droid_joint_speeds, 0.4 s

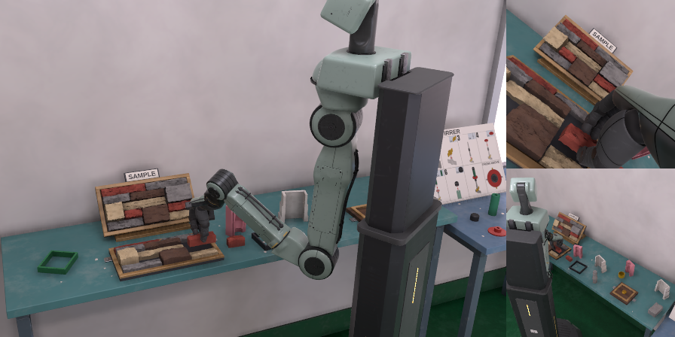R joints -17 -3 130 -28 -96 35, 507 40 877, 5 -3 -100, 87 -49 5, 22, tips 20 31 149, 31 72 150, 8 72 150, -14 51 68. Torso joints 619. Base. Camera -587 1273 1802, 54 -74 -39, -80 -59 2

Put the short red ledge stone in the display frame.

[0.05, 0.04, -0.07, 0.09, -0.05, -0.02, 0.94, 0.000, 0.000, 0.000, 0.000, 0.000, 0.000, 0.000, 0.000, 0.000, 0.000, 0.000, 0.000, 0.000, 0.000, 0.000, 0.000]
